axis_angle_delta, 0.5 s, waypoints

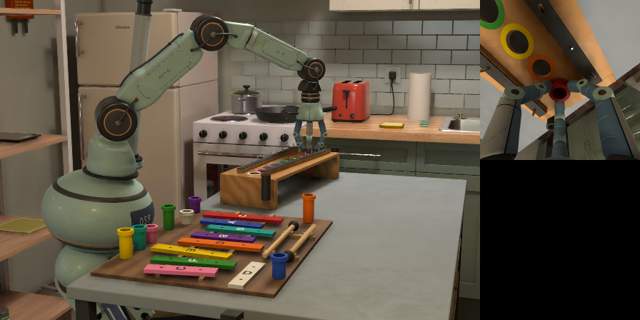R 480 336 101, 0 0 -100, -21 98 0, 28, tips 0 -22 146, 19 10 146, -20 11 146. Base. Camera 1011 -1837 483, -33 93 -19, 94 33 -1

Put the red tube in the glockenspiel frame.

position: 0.0 0.0 0.1; rotation: 0.09 -0.10 -0.99 0.6; gripper: 3.2; thumb: 0.0 -0.3 0.0; index: 0.3 0.2 0.0; middle: -0.3 0.1 0.0
base: -0.1 0.0 0.0
